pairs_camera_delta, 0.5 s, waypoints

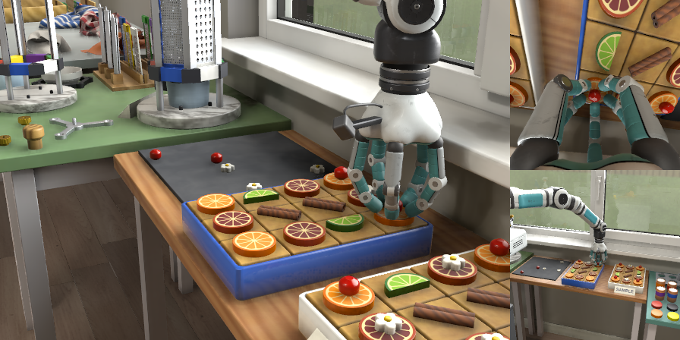R 181 41 829, 0 94 35, 31 -34 89, 30, tips 0 -23 147, 22 -7 147, 13 19 147, -14 19 147, -22 -7 147. Base. Camera 400, -1 -94 -35

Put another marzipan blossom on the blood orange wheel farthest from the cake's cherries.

position x=+0 y=-1 z=+2 rotation rx=-0.1 ry=-0.1 rz=+0.3 grip=+1 thumb thumb_x=+0 thumb_y=+0 thumb_z=+0 index index_x=+0 index_y=+0 index_z=+0 ring ring_x=+0 ring_y=+0 ring_z=+0 little little_x=+0 little_y=+0 little_z=+0 | base forward=+0 left=+0 turn_left=+0.0
